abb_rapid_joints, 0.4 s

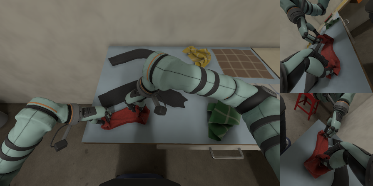R joints 79 37 -50 118 106 -105 45, 421 4 188, -4 -22 -97, 20 95 -23, 0, tips 14 37 103, 19 47 105, 4 45 103. L joints 25 43 -10 141 90 -94 21, 396 130 143, 8 -16 -98, -45 87 -18, 1, tips 13 -29 105, 17 -42 105, 7 -43 105. Torso joints 128. Base. Head 0 38. Camera 226 1 568, 58 0 -82, 0 -100 0
T_ROB_R: MoveAbsJ [79.3,36.7,-50.5,118.2,106.2,-105.2,44.8], vmax, fine, tool0;
T_ROB_R: g_MoveTo 0.0;
T_ROB_R: Set_thumb [14.2,36.6,102.6];
T_ROB_R: Set_index [18.8,46.6,104.6];
T_ROB_R: Set_middle [4.4,44.6,103.3];
T_ROB_L: MoveAbsJ [24.6,42.5,-9.6,140.5,90.1,-93.7,20.7], vmax, fine, tool0;
T_ROB_L: g_MoveTo 1.0;
T_ROB_L: Set_thumb [13.4,-28.8,104.6];
T_ROB_L: Set_index [17.5,-42.4,105.1];
T_ROB_L: Set_middle [7.0,-42.5,105.0];
Set_torso [128.1];
Set_base [0.0,0.0,0.0];
Set_head [-0.1,38.0];

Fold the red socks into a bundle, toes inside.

T_ROB_R: MoveAbsJ [82.7,32.1,-54.1,112.0,107.8,-107.1,42.3], vmax, fine, tool0;
T_ROB_R: Set_thumb [17.0,61.9,88.2];
T_ROB_R: Set_index [16.1,28.2,95.1];
T_ROB_R: Set_middle [4.3,37.6,99.3];
T_ROB_L: MoveAbsJ [22.5,41.4,-8.0,140.5,89.9,-91.7,17.5], vmax, fine, tool0;
T_ROB_L: g_MoveTo 0.0;
T_ROB_L: Set_thumb [17.0,-62.2,86.9];
T_ROB_L: Set_index [15.7,-22.5,93.5];
T_ROB_L: Set_middle [4.2,-33.1,99.2];
Set_base [0.2,0.2,0.0];
Set_head [0.1,38.0];
